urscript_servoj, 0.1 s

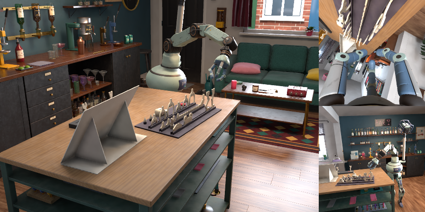R joints 34 56 44 -43 61 -9, 533 -561 217, -10 -70 -70, 99 -13 -1, 26, tips 0 -21 146, 18 10 147, -18 11 146. Torso joints 307. Base. Camera 1114 -2412 683, -44 84 -32, 89 46 0
servoj([0.6014, 0.9812, 0.7675, -0.7588, 1.0581, -0.1633])
rq_move(209)
set_thumb([0.000, -0.021, 0.146])
set_index([0.018, 0.010, 0.147])
set_middle([-0.018, 0.011, 0.146])
set_torso([0.307])
set_base([0.000, 0.000, 0.0000])

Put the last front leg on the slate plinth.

set_thumb([0.000, -0.022, 0.147])
set_middle([-0.018, 0.010, 0.146])
